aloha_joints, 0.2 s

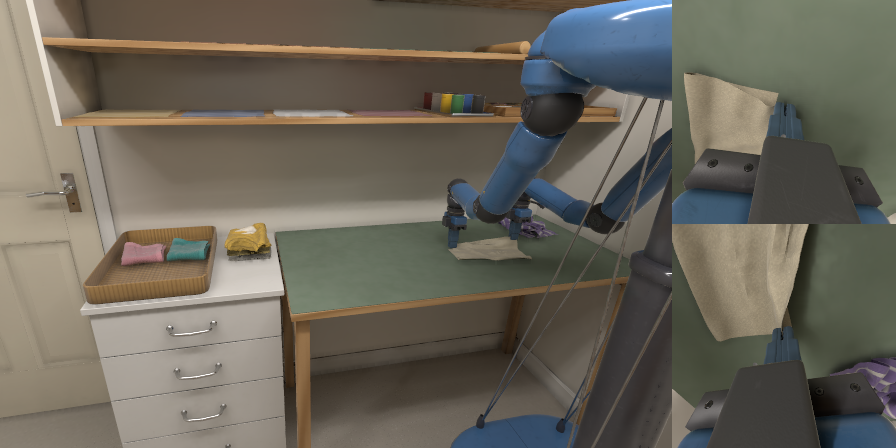R joints -10 20 84 0 -104 -80, 546 -137 50, -1 0 -100, 100 -2 -1, 2. L joints -13 31 60 1 -95 102, 586 98 16, -7 0 -100, 100 -2 -7, 2. Torso joints 701. Base. Camera -646 844 620, 91 -20 -36, -21 -98 2
[-0.225, 0.533, 1.052, 0.010, -1.651, 1.776, 0.02, -0.166, 0.342, 1.464, 0.001, -1.814, -1.388, 0.02, 0.701, 0.000, 0.000, 0.000]

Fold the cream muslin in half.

[-0.226, 0.487, 1.169, 0.005, -1.695, 1.777, 0.00, -0.166, 0.341, 1.465, 0.001, -1.814, -1.388, 0.05, 0.701, 0.000, 0.000, 0.000]
